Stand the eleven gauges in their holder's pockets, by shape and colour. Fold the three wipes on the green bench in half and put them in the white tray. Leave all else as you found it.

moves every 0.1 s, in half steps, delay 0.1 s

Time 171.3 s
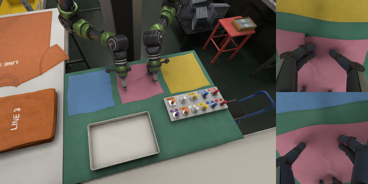C562 R480668360500600502484498599081t500451646i512549646m488549646e410620429 L522669369500600502523502403035t500527645i512475646m488476646e551619465

L500498500t500509500i500491500m500488500
L500494500t500520500i500482501m500477500
L500490500t500528499i500477500m500468498
L500490502t500517500i500483500m500480499
L500490502t500506500m500493500
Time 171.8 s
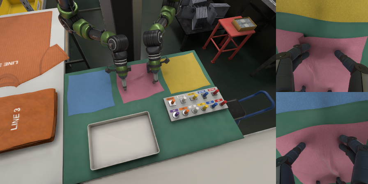C562 R480668360500600502484498599081t500451646i512549646m488549646e410620429 L522668369500600502523502403078t500549645i512457647m488451646e551619464

Lm500502501
Lm500504501
Lt500499500
hold
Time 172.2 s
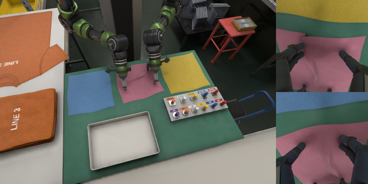C562 R480668360500600502484498599081t500451646i512549646m488549646e410620429 L522667369500600502523502403083t500551645i512451647m488450647e551619464

hold
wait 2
L500496502
L500492504
L501486512
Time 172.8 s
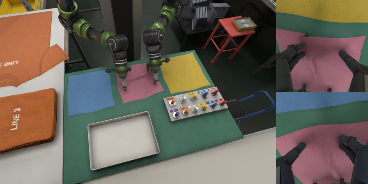C562 R480668360500600502484498599081t500451646i512549646m488549646e410620429 L522667369500600502523502403083t500550645i512451647m488451647e551619464

L501482518
L502484526
L502488530
L501494532
